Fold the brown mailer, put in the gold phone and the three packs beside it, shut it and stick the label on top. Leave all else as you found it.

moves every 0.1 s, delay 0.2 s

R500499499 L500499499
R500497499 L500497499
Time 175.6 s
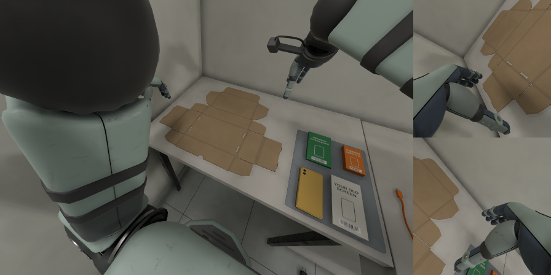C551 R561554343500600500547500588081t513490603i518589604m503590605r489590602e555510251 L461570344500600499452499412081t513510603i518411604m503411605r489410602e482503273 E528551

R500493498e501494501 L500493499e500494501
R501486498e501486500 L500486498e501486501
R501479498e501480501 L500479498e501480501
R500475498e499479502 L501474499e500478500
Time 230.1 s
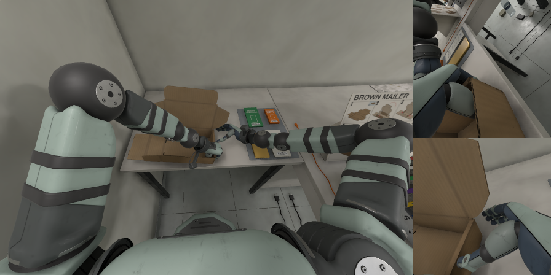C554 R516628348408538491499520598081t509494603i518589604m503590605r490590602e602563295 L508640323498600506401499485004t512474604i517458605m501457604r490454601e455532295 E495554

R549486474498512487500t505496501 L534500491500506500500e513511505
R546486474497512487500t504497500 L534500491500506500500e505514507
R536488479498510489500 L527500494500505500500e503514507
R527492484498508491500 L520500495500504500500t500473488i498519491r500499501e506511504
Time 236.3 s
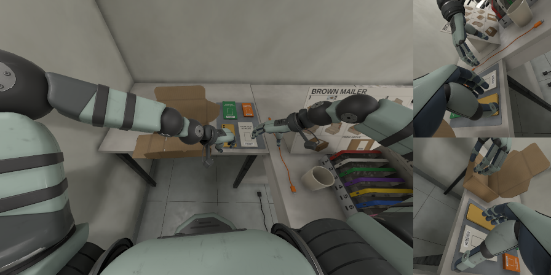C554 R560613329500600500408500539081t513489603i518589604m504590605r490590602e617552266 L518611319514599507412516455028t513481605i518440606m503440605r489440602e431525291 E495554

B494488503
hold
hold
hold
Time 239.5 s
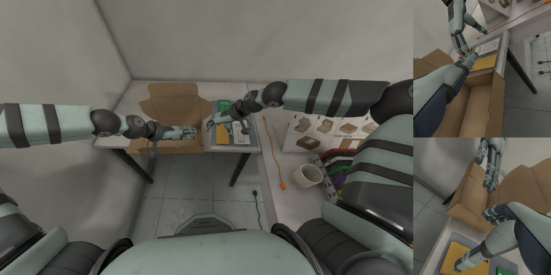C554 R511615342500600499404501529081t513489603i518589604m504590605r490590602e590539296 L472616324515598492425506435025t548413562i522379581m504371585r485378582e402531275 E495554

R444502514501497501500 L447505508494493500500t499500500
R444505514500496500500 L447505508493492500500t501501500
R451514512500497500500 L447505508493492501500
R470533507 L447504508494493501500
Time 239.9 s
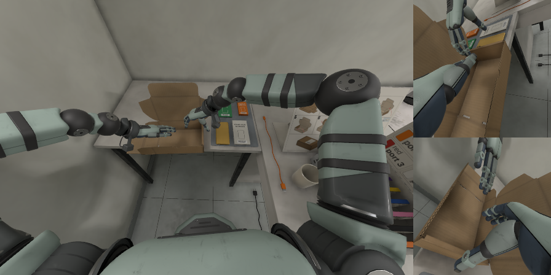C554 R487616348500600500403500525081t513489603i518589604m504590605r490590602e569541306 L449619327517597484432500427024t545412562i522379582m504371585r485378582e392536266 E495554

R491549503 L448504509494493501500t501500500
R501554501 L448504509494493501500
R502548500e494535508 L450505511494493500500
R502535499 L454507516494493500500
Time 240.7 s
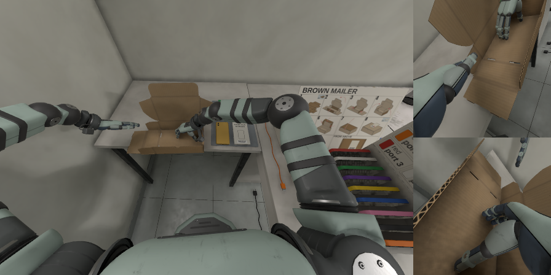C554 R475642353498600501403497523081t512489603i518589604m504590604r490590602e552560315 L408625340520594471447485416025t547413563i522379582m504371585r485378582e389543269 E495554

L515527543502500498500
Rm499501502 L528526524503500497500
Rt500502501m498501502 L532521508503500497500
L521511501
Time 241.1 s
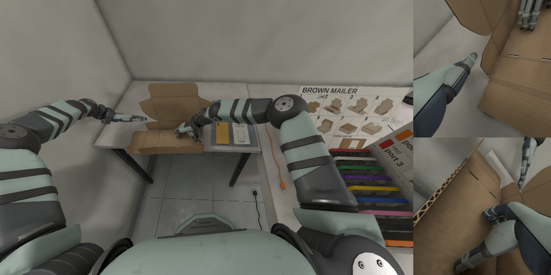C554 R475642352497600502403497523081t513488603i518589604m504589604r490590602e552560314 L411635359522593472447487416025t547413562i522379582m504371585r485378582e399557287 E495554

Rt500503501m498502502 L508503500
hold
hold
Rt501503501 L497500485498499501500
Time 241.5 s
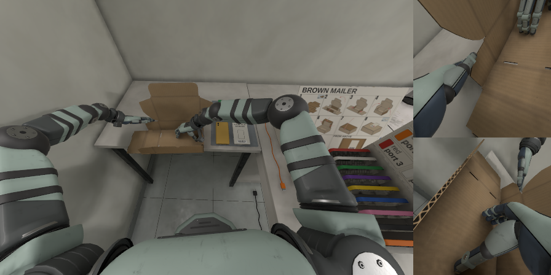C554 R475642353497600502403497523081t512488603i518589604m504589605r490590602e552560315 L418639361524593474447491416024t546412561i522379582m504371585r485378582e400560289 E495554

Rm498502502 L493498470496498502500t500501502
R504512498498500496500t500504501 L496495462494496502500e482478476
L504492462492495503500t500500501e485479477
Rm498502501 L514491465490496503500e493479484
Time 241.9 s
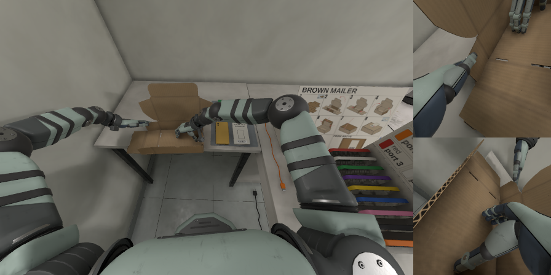C554 R475642353497600502403496522081t513489603i518589604m504589605r490590602e552560315 L416639352524593472449487415025t547413563i522379581m504371585r485378582e396557285 E495554

L523490470488497504500e502479492
Rm498502501 L530490479488498504500e511482503
L534490489488500504500t500500499i502501500
L536491502489503504500
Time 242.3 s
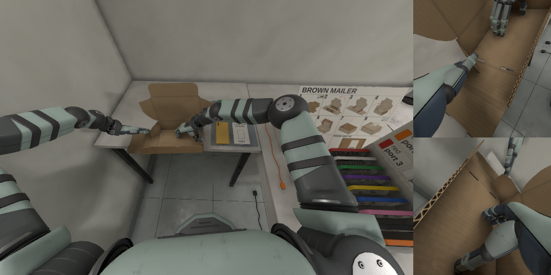C554 R475642353497600502403496522081t513489603i518589604m504590606r490590602e553560315 L423634338522589460455472415026t547413563i521379581m504371585r485378582e393547278 E495554

L535493513490505505500i502500499
L530495521492505505500i502500500
Rm497502500 L522496522494504505500t498499500i501501501
L512497515i500499500
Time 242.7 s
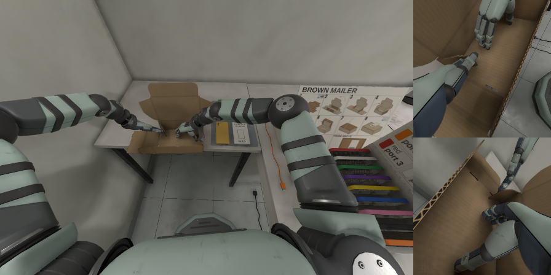C554 R475642353497600502403496522081t513489603i518589604m504590606r490590602e552560315 L437630339513583446455456422025t548414562i522380581m504371585r485378582e404542286 E495554

Rt500504501 L504496504i499499500
L499486491501500502500t501500500
L498473481501500505500
R503512498 L494467471501499506500t501500500
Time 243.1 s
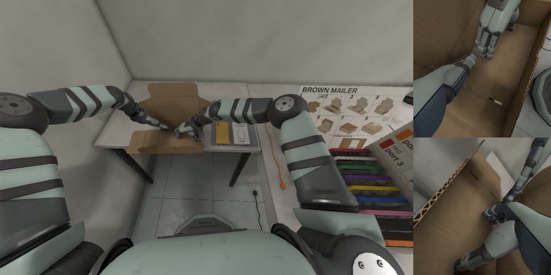C554 R475642352497600501403497522081t513489603i518589604m503590605r490590602e552560314 L441629343509581442454452425024t546412562i523379581m503372586r485378582e413543292 E495554

Rt500505501 L488470463501499506500m500499499
L480477458500500506500
Rt501506501 L476484456500501505500t499500500e478482463
Rm498501502 L474493455500502506500t501500500
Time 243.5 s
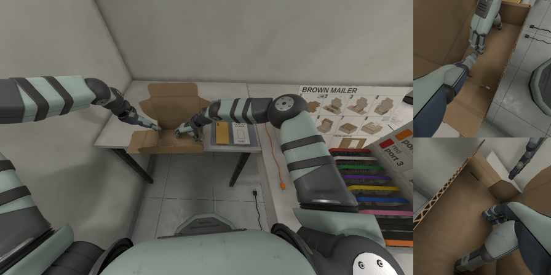C554 R475642352497600501403497522081t512489603i518589604m503590605r490590602e552560315 L438616330502583444459450424025t547413562i522379581m504371585r485378582e409530282 E495554

Rt501506501 L473500455500504507500t499500500
Rt501505501 L473502456499505508500
Rt501503500 L476502461499505508500
L485502477
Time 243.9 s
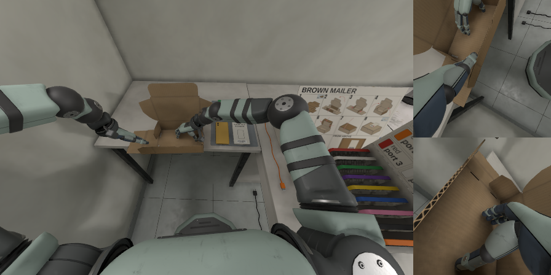C554 R475642353498600501402497522081t513491603i518589604m503591605r490590602e552560315 L426613311492583445461447425025t547413562i522379581m504371585r485378582e400523266 E495554

Rm498500501 L495501492t501500500
Rt501504501
Rm498500501
Rm498500501
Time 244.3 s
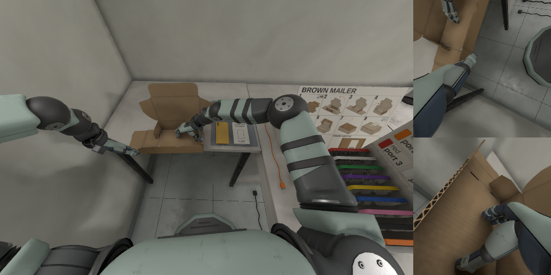C554 R475642353497600502402497522081t513490603i518589604m503591605r490590602e552560315 L421614302486582445462444426025t547413562i522379581m504371585r485378582e397522258 E495554

hold
Rt501505501
Rm498500501 L500501502
hold
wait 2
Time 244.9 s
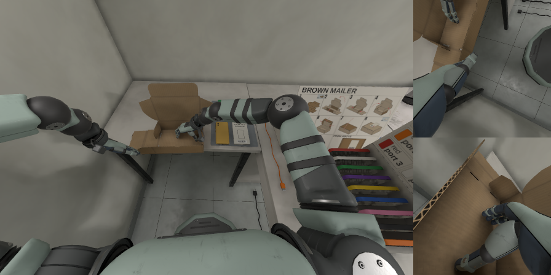C554 R475642353497600501403497522081t513490603i518589604m503590605r490590602e552560315 L421614302486582445462444427025t547413562i522379581m504371585r485378582e398521258 E495554

L500500500
hold
hold
hold
Rm498499502
hold
hold
hold
hold
Rm498499501
hold
Rm498498501
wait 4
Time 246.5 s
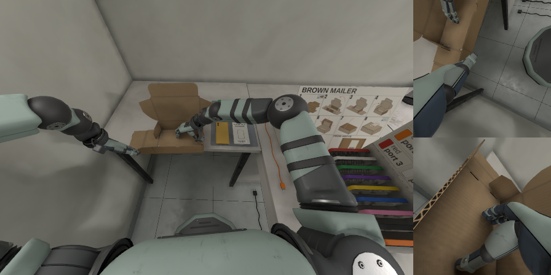C554 R475642353497600501402497522081t513490602i518589604m503590605r490590602e552560315 L421614302486582445462444427025t547413562i522379581m504371585r485378582e398521258 E495554

L500515503
L500529507
L500534512
L499529516
L498517524
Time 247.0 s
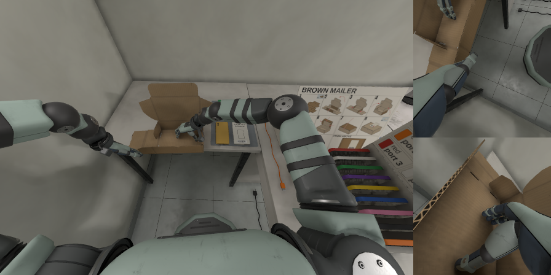C554 R475642353497600501402497522081t513490602i518589604m503590605r490590602e552560315 L422622304486582444462444427025t547413562i522379581m504371585r485378582e398524262 E495554

L499505532500501500500
L506499536499501499500r500499499
Rm498498502 L514497535498501498500r500500499
L522497529496500498500
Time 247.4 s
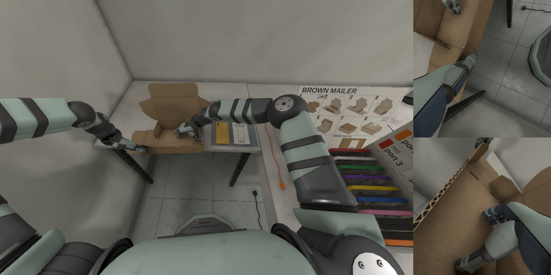C554 R475642353497600502402497522081t513490602i518589604m503590605r490590602e552560315 L421627315486582444461443427025t547413562i522379581m504372586r485378582e401529273 E495554

L529497520495500498500i500498497r500501500
L532497506495501498500
L532498494496501499500i502498497e509501507
L528499488497500499500
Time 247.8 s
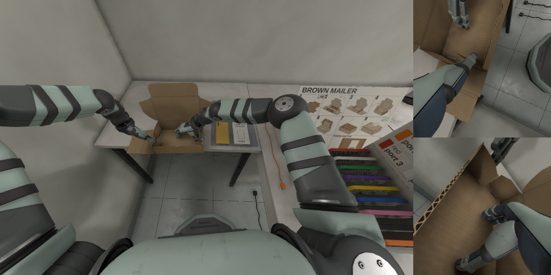C554 R475642353497600501402497522081t513490602i518589604m503590605r490590602e552560315 L431626325487578439459440431024t547413562i521381583m504371585r485379582e410531283 E495554

L523500487498500499500i503497495
L513500491i503498495
L502500496
Rm499498502 L483501500504497498500i501500499
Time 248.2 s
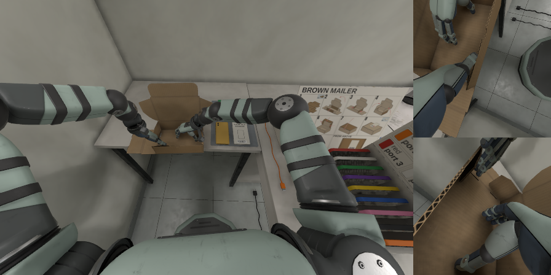C554 R475642353497600502402497522081t513490602i518589604m503590605r490590602e552560315 L442625320488576436458438434024t547413562i522380583m504371585r485379582e413531285 E495554

L464503501510495497500i501500498
L452505499514493496500i500500499
L450507495515492497500i499501501
L463511487515492501500i499501503
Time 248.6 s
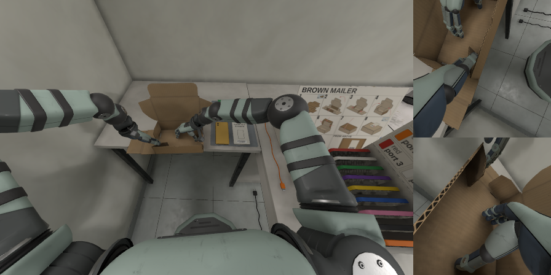C554 R475642353497600501403497522081t513490603i518589604m504590605r490590602e552560315 L433626320493582443460445426025t547413562i524379579m504371585r485379582e406531280 E495554

L478514479514493505500i499501503
Rt500504501m498498501 L488515475513493507500i499502503e476510468
L489516474513492507500i499500500
L485521468516490509500i500499500
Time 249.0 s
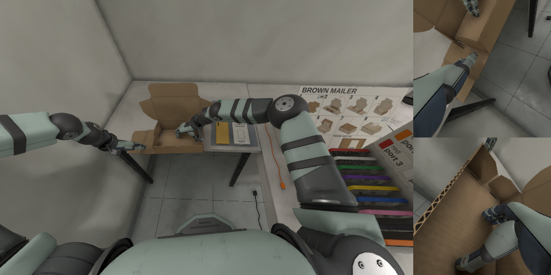C554 R475642353497600502403497522081t513490603i518589604m504589606r490590602e552560315 L420631315496592462470462412025t547413562i523380581m504371585r485379582e391533264 E495554

L483524465517490510500
L490517476512493507500
L497506492i500500499
Rm499499502 Li500501500
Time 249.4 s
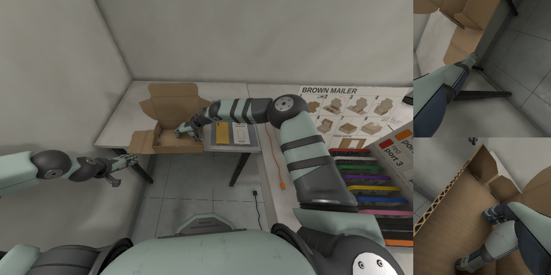C554 R475642353497600502403497522081t513490603i518589604m503589605r490590602e552560315 L414640302489598482486481403025t547413562i523379581m504371585r485379582e380543248 E495554

hold
Li500501500
Li500501500
Li500497497
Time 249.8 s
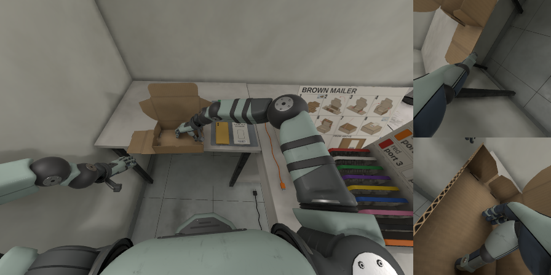C554 R475642353497600501403497522081t513491603i518589604m503589605r490590602e552560315 L414641301488598484488482402024t547413562i522382584m504371585r485379582e379545246 E495554

hold
hold
Rm499499501 Li500500499
Li500500499
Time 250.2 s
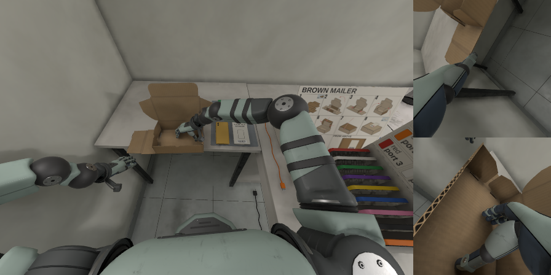C554 R475642353497600502403497522081t513490603i518589604m503589605r490590602e552560315 L414641301488598484488482402024t547413562i522380583m504371585r485379582e379545246 E495554

hold
Rm499500501 Li500501500
Li500497496
hold
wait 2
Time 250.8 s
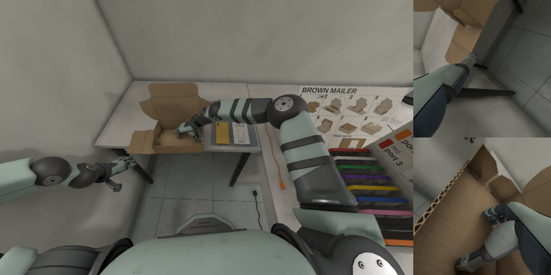C554 R475642353497600501403497522081t513490603i518589604m503589605r490590602e552560315 L414641301488598484488482402023t547413562i522383586m504371585r485379582e379545246 E495554

hold
Li500501500
Rm498500502
Li501497497
L502511500503499500500
L504526500507496500500
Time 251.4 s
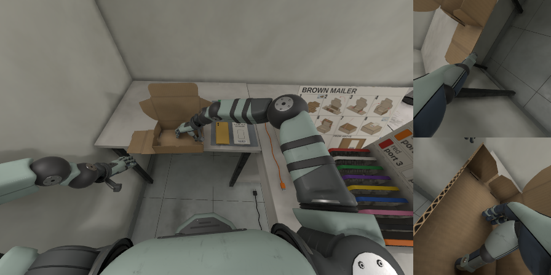C554 R475642353498600501403497522081t513491603i518589604m503589605r490590602e552560315 L414641301488598484488482402023t547413562i522384587m504371585r485379582e379545246 E495554

L506536500509494500500i500500499
L506539501510493500500i500500499
Rm498500501 L503530509508494501500
L499513524i500498497
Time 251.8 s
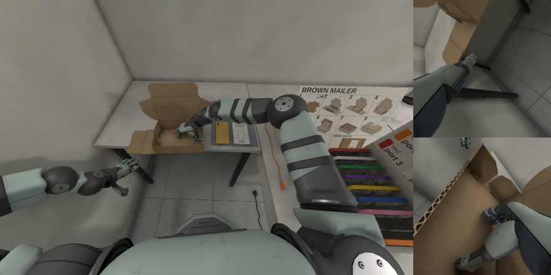C554 R475642353497600502403497522081t513491603i518589604m503590606r490590602e552560315 L415650302488599491493490401024t547413562i523381583m504371585r485379582e376555247 E495554

L500497534502500500500i500497496
L500484534
L500473525
L501463515i500501500r500499500
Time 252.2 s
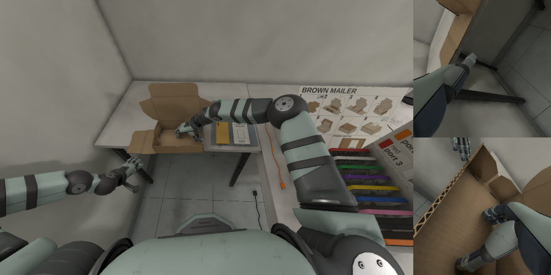C554 R475642353497600502403497522081t513491603i518589604m503589606r490590602e552560315 L415656310488599498498498400023t547413562i522382585m504371585r485379582e378559256 E495554

L503460510500503500500i500498497r500500501
Rm500500501 L505462509500509500500r500500501
Rm501500500 L505466511501518500500
L502471512501527500500i501496495
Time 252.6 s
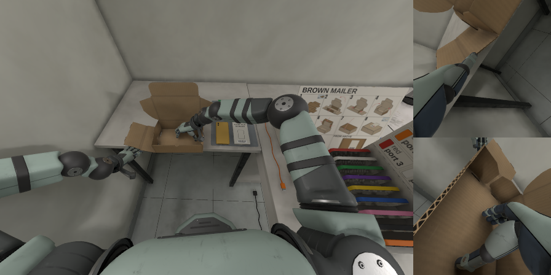C554 R475642353498600502403497523081t513491603i518589604m501590605r490590602e552560315 L416643317488599498496498400022t547413562i522383586m504372587r485378581e381549257 E495554

Rm502499500 L507475511503528496500i501496494e490513475
Rm503499501 L519480508504521489500i501495494e491518482
L530490506504513487500i501496494e497510498
L537503505502507492500i502496494e505496519
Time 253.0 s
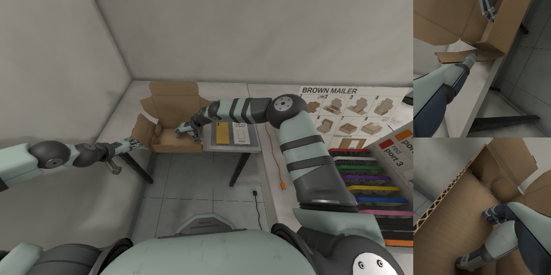C554 R475642353498600501403498523081t513492603i518589604m501591604r490590602e552560315 L418631322491599504464500407023t547413562i522383585m504371585r485378582e378549247 E495554

Rt499503501m503498502 L536514504i502497494e511489532
L529519504500501499500i504497494e512492533
Rm503498502 L519518503i504498495
Rm504498502 L509512501i505499496
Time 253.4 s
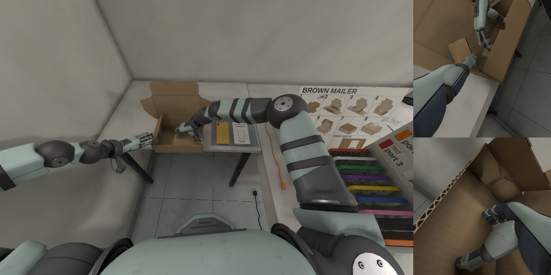C554 R475642353499600502403498523081t514492603i518589604m502591604r490590602e552560315 L431630325504600508454509412024t547413562i518380582m504371585r485378582e379549252 E495554

Rt498502500m504497502 Li504500497m503502503r500502502
Li501501502m504503504r501502502
Li500499500
Rt498503500 Li499500501r502501500
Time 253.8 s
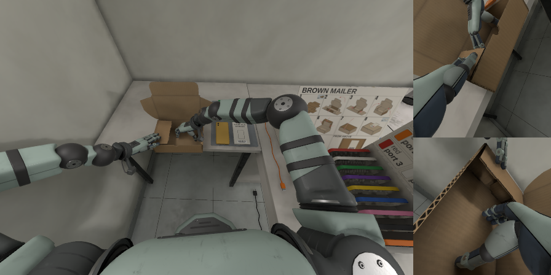C554 R475642353498600502403498524081t514492603i518589604m503591605r490590602e552560315 L436634326505599510454511412027t547413562i523378578m501368582r484377581e381549258 E495554

Rm504496501 Li499501502m504504505
Rt497503500 Li499502503m505504505r502501501
Lm505505506r502500500
Rm504495502
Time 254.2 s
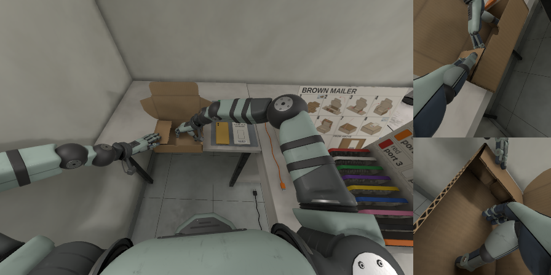C554 R475642353498600502403498524081t514492603i518589604m503591605r490590602e552560315 L436634326505599510454512412027t547413562i523378579m502368582r484378580e381549258 E495554

Lm504506506r502500501
Rm504494502 Lm504507507r502500501
Lm504508508r501502502
Rt496503501 Lm504507507r501503503
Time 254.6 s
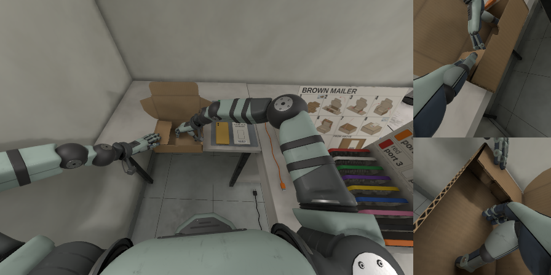C554 R475642353498600501403498524081t514492603i518589604m503591605r490590602e552560315 L436634326505599510454511412026t547413562i523380581m503369583r485377580e381549258 E495554

Lm504507507r501503503
Rm504493502 Lm503507507r500503503
Lm503507507
Lm502507507r500503504
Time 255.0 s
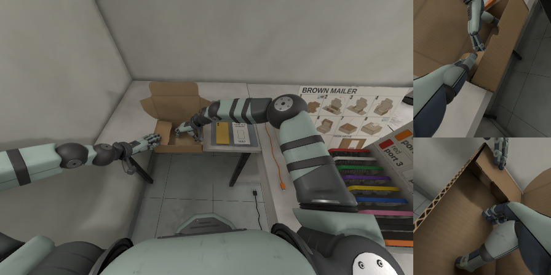C554 R475642353498600501403498524081t514492603i518589604m503591605r490590602e552560315 L436634326505599510453511412025t547413562i522380581m505371585r486378580e381549258 E495554

Lm502507507
Rt495503500 Lm502507507
Rm504493502 Lm501507508
hold
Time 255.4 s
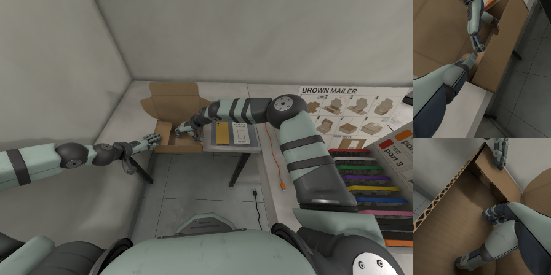C554 R475642353498600502403498524081t514492603i518589604m503590605r490590602e552560315 L436634326505599510453511412024t547413562i522380581m505372585r486378581e381549258 E495554

Rt495504501i500499501m503493502 Lr500503503
R506503496499498498500t498510502i500491501m501494500r500496500 Lm501505505
R510487495t499512501i500488501m500491500r500493500 Lr500503503
R506468497502498498500t500513501i500487500m500488500r500490500 Lm500504504
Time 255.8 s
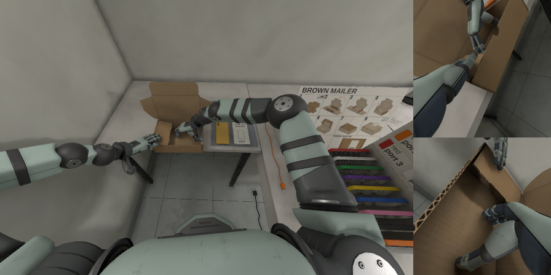C554 R475642353498600501403498524081t514492603i518589604m503590605r490590602e552560315 L436634326505599510453511412024t547413562i522380581m505372587r485378582e381549258 E495554

R495451497505498498500t501505500i500495500m499490500r500489500 L499503496
R483451497507497498500t500504500i500495500m500490500r500489500
R473459500508496498500t500503500i500496500m500495500r500495500 Lm500503503r500503504
R462474505508495499500t500499500i500499500m500499500r500496500
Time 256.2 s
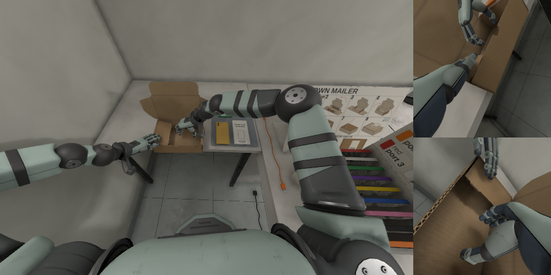C554 R476631351501600504402500522060t512505605i518575605m504579605r490579602e553550312 L436634325505599510453511413024t547413562i522380581m504373587r485378581e381549257 E495554

R453490508508493499500t501512499i500492500m500497500e456508496 Lm500503503
R449501509508492499500t500501500i500499500m500498500 Lr500503503
R449503509508492499500t500506500i500496500m500497500 Lm500502503
R457509507507493499500t500496500i500503500m500499500
